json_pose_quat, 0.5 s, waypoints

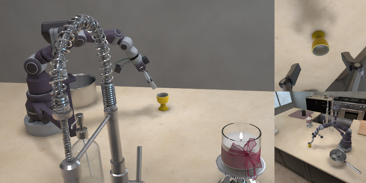R 394 -147 119, 43 -16 -89, 35 94 0, 76. Camera -255 -1300 671, 41 82 -40, 87 -48 -9
{"arm": {"position": [0.394, -0.147, 0.119], "rotation": [0.229, 0.173, 0.957, -0.040], "gripper": 0.076}}

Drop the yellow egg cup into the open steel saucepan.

{"arm": {"position": [0.429, -0.160, 0.048], "rotation": [0.232, 0.172, 0.956, -0.042]}}
